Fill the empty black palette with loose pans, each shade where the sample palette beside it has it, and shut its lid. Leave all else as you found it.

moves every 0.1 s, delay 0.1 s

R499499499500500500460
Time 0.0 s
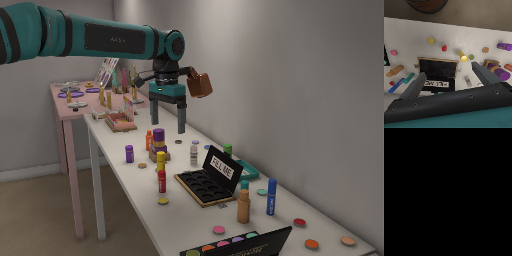C517 R483576490500600500431500573110

R499502496501500499460
R499507491502500498460
R499514483505500494460
R498522476509499490477
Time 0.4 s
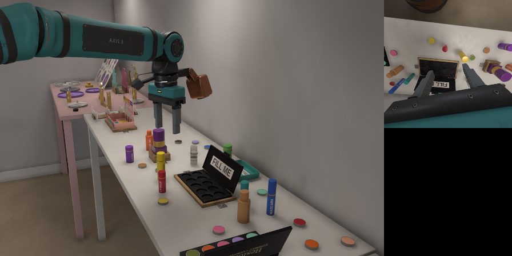C517 R483577489501600501431500573069

R497527470513499486500
R497529468515499484500
R497532468515499484500
R497536468515499484500
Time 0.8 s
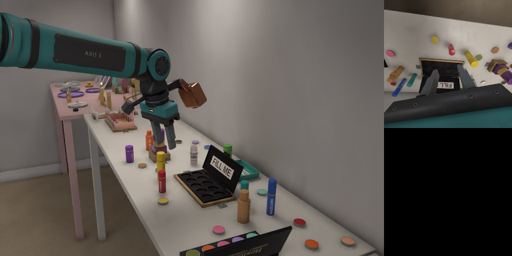C517 R482587479517597516431500572046

R497540470513500486500
R498543474511500489500
R498542481507500493500
R499538488
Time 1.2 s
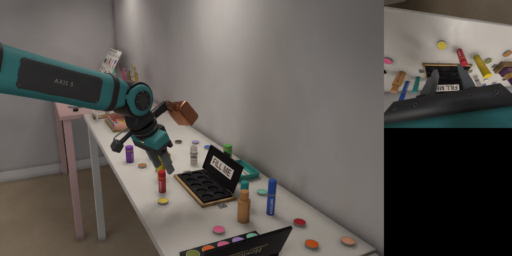C517 R482601469531590530430500572046

R499529494501500498500
R499519497
R499510498
R499504499
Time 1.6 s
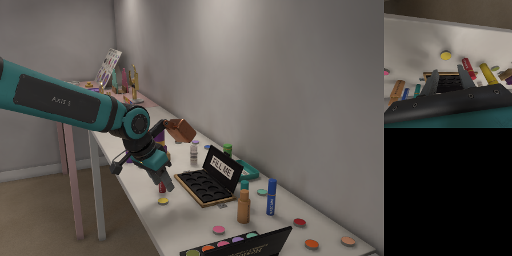C517 R482611467533589532430500572046

hold
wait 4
R499498499
hold
hold
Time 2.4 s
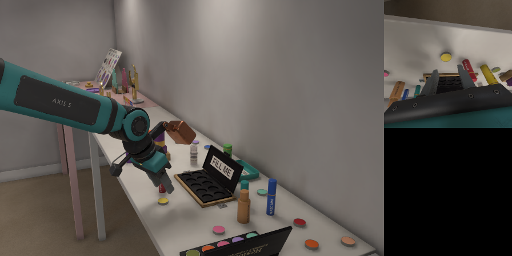C517 R482612467533589532430500572046

R499498499
hold
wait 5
R500507500
R500515500
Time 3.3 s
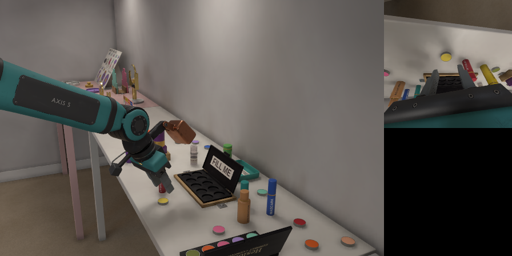C517 R482611467533589532430500572046

R500521500
R500521500
R500516499
R499512499
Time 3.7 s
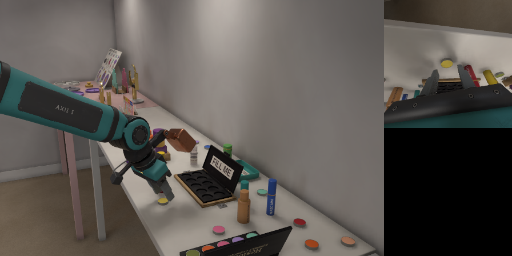C517 R482618467533589532430500572046

R499506499
hold
R500500500
R500499500500500500481
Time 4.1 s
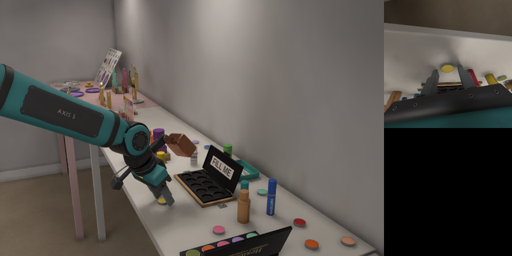C517 R482621467533589532430500572046

hold
hold
R499499499
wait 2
R500492500
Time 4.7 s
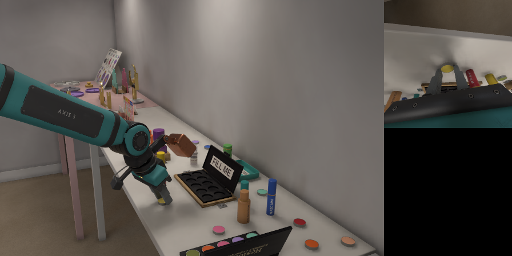C517 R482621467533589532430500572029

R503484501
R514477504
R528476510501500500500
R543478520
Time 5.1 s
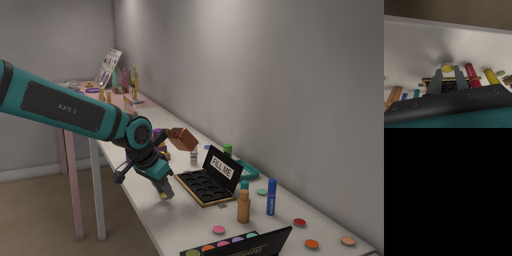C517 R484616468533589532430500572029

R551481530
R551484540
R545486548
R535489553
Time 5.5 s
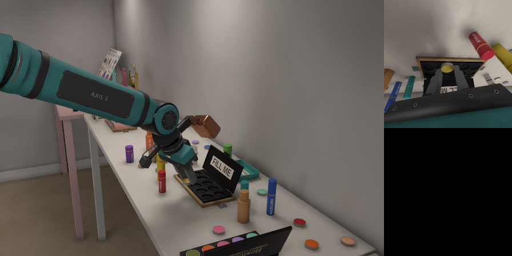C517 R501610479532589532430499572029

R525493553
R515499545
R508504535
R503508521501500499500
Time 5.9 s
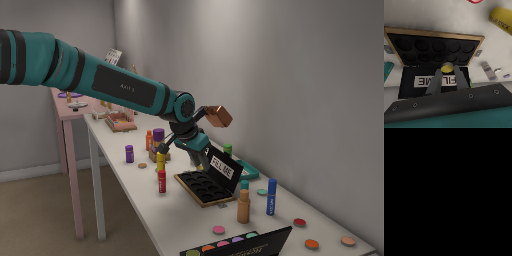C517 R509608496532589532430500572029

R501509509
R500506502
hold
hold
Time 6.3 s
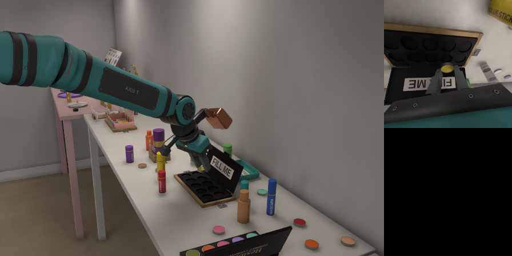C517 R510611500533589533430500572029

hold
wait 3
R499505500
R499511500
R499515500
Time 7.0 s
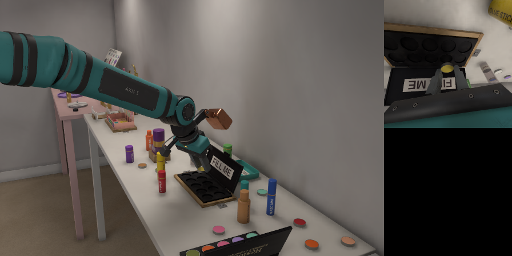C517 R510612500533588533430500572029

R499514499
R499511499
R500508499
R500504500
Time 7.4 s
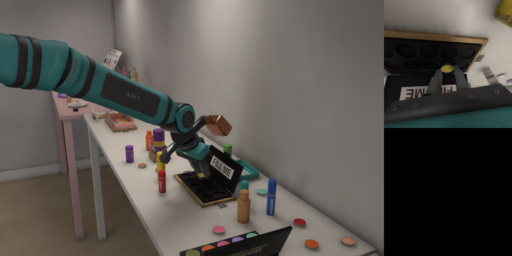C517 R509617500533588533430500572029

R500502500500500500503
hold
hold
hold
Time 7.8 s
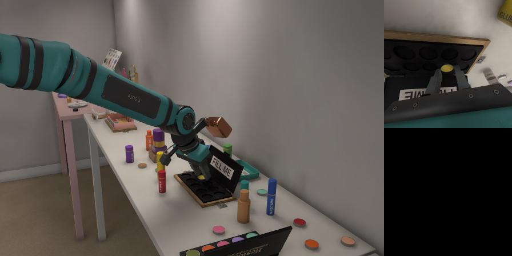C517 R510618500533589533430500572032

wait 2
R499491499
R498481501
R495468507
R490460516500498499500
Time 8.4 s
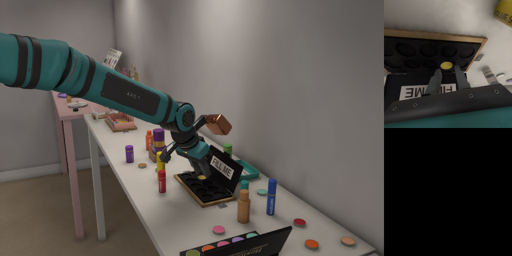C517 R509615501533588533430500572032

R483460531501494499500
R478464544501491499514
R477473557502487499500
R479480563502484498500
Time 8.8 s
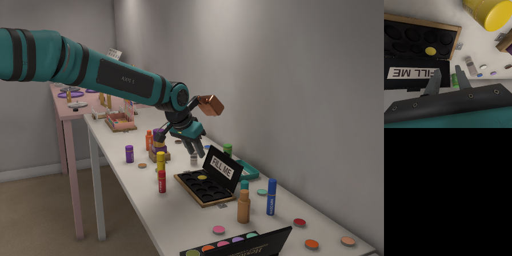C517 R504602512532588535426500567045

R484487567503482498500
R489491569503481498500
R497497570504481499500
R503503569504482499500
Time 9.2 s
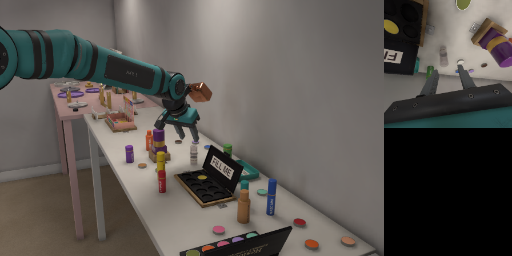C517 R498598535526586543413501550046

R509511563503485499500
R512519554503489499500
R511526539502493500500
R508529524502496500500
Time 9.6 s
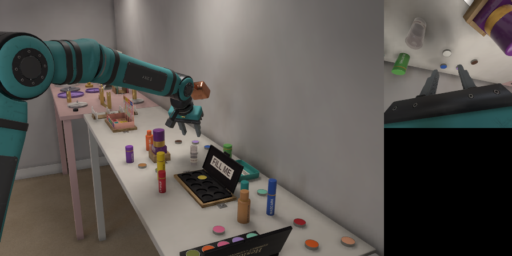C517 R501602556519585549406500535046

R504524511
R501517503
R500509500
hold
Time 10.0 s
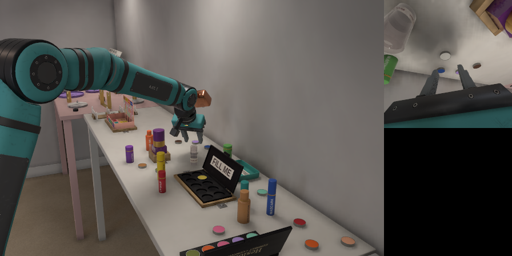C517 R502611561517584551405500532046

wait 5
R500498498
hold
hold
R501506499
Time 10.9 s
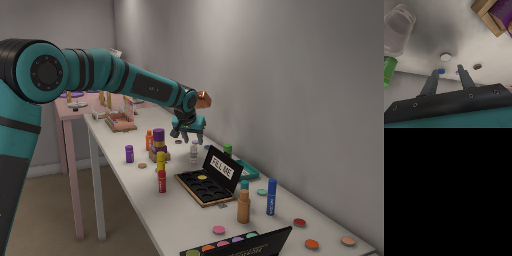C517 R502612560517584551405500533046

R502514500
R502519500
R501519500
R500513499
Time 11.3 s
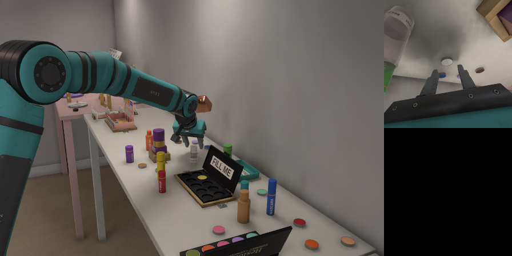C517 R503617561517584551405500533046

R500509499
R500505499
hold
hold
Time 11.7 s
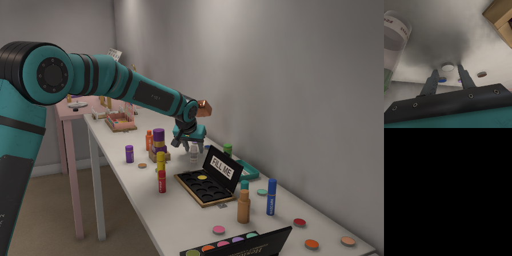C517 R503620561517584551405500532046

R500499499
R500499499500500500481
hold
hold
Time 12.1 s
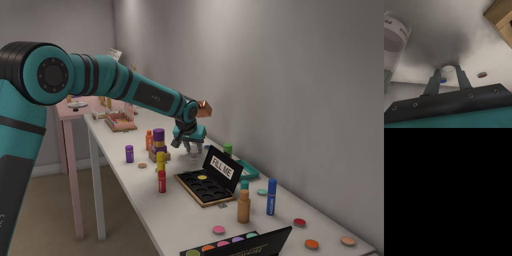C517 R503620561517584551405500532029

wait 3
R500491499
R500481498
R500463494
R500450489
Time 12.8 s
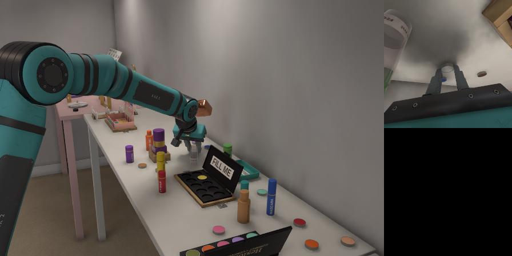C517 R503619561517584551405500533029

R500444477
R501449465500501500500
R502459452500502500500
R502470442500503500500
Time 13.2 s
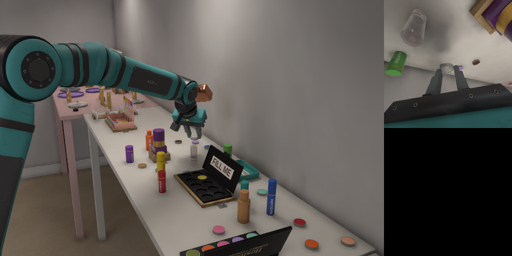C517 R503602555517584551405500533029

R502483436500503500500
R502492433500503500500
R502502432500503500500
R502510434499503500500
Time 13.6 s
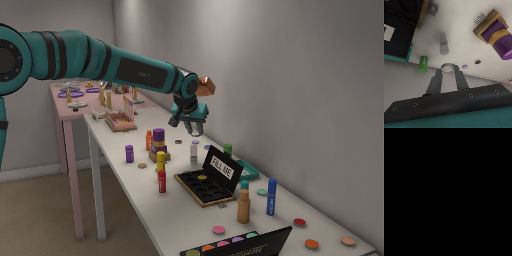C517 R504595534519584551407500536029

R501519441499503500500
R501527451
R500532466
R500532480
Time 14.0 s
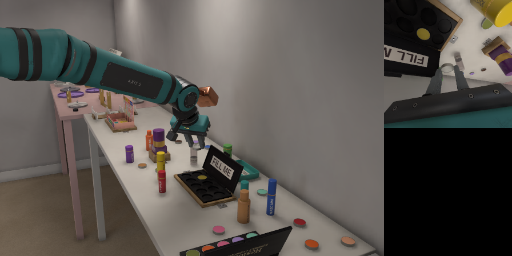C517 R505600514521584550408500539029

R500526491
R500517496
R499509498
hold
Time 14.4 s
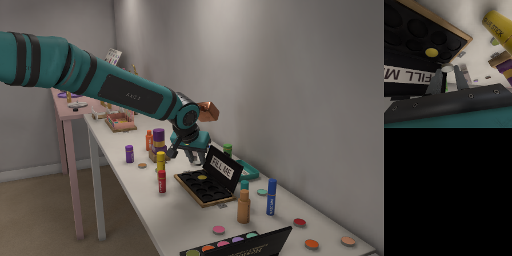C517 R505610509521584549408500539029

hold
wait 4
R499499500
hold
hold
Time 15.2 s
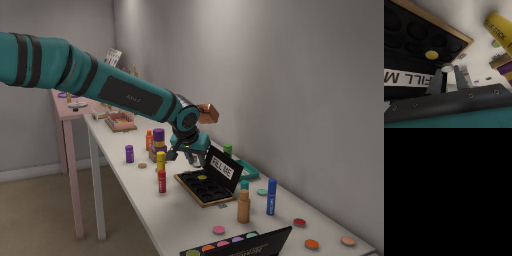C517 R505611509521584549408500539029

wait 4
R500504500
R500510500
R500515500
R499515499
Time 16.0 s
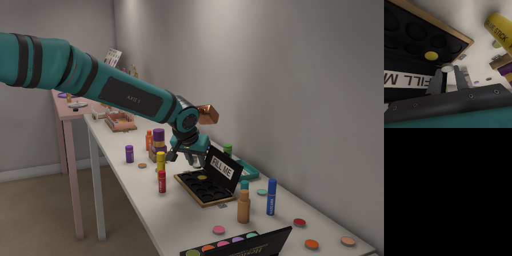C517 R505612509521584549408500539029

R499511499
R499507499
R500503499
R500501499500500500503
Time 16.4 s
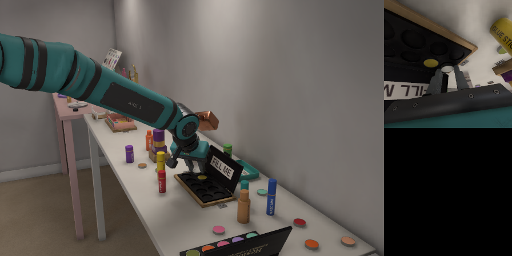C517 R505617509521584549408500539029

hold
hold
hold
hold
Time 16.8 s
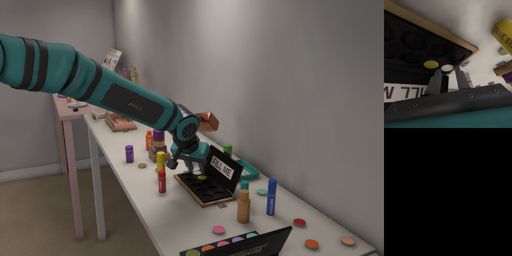C517 R505618509521585549408500539032

hold
R499491499
R500480499
R503462496500501500500
R507449491501503500500
R515443481501506500500
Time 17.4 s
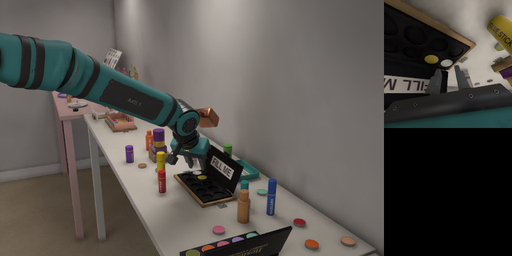C517 R505612509521585549408500539032

R524445472502509499540
R534455462502513499540
R540467455502516498540
R543478451503520498520
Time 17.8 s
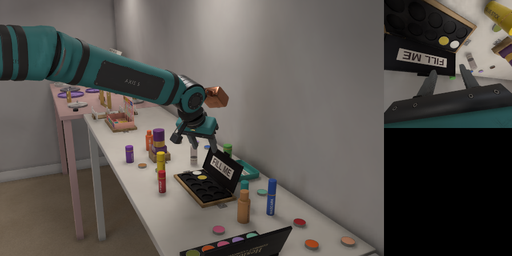C517 R513594501526584549412499548066

R543486450503522497500
R543494450503523497500
R541498452502524496500
R539501454502524496500
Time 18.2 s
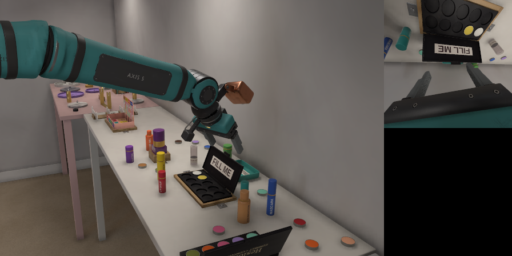C517 R528589484539581544426499567086

R537501456502524496500
R537502457502524496500
R536503458502524495500
R535503458501524495500
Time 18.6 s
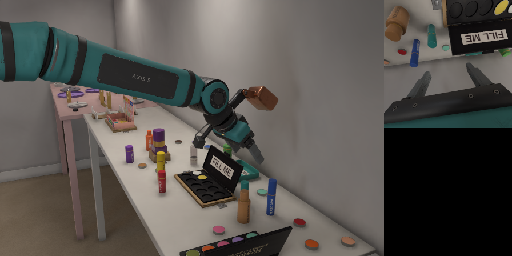C517 R541589469552578533448499585086

R534503459501524495500
R535503458501524495500
R536504458500524495500
R537505457500523495500
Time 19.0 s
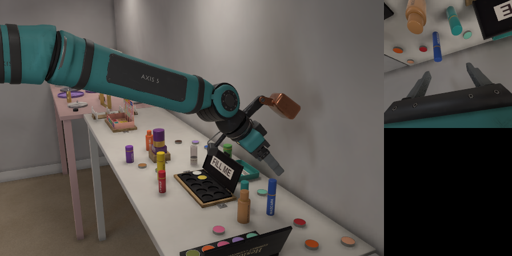C517 R554590455564575518474499596086

R538506456500523495500
R538507454500524495500
R540510452499524496500
R542513450499523496500
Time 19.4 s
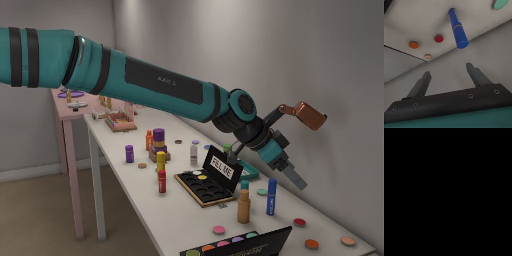C517 R567593440570572500501499600086

R543517449498522496500
R540522452498519496500
R536526458498515497500
R526530469499510498500
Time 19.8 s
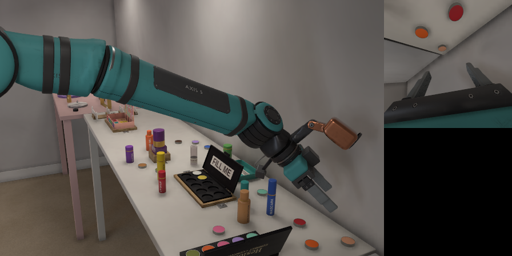C517 R582598424570569481526499596086

R517530479499506498500
R508525490
R502517496
R500510499
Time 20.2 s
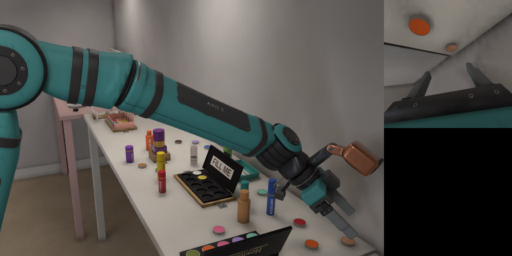C517 R589608415570567474535500594086

hold
hold
hold
hold
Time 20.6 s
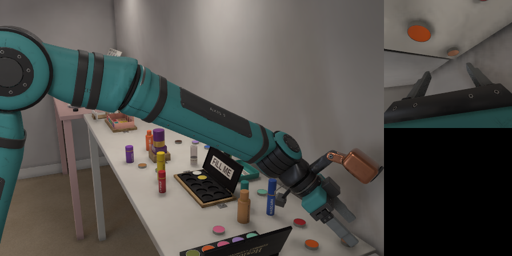C517 R590611415570567474535500594086

hold
hold
R498497501
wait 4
R500507500
R500515501
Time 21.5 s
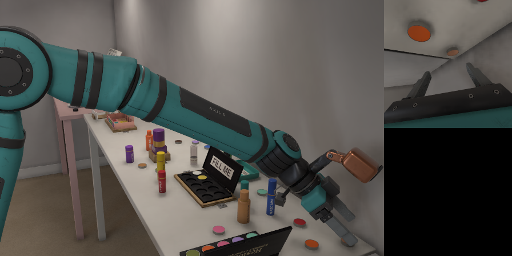C517 R589611415570567474535500594086

R501520501
R500519501
R499515500
R499511500
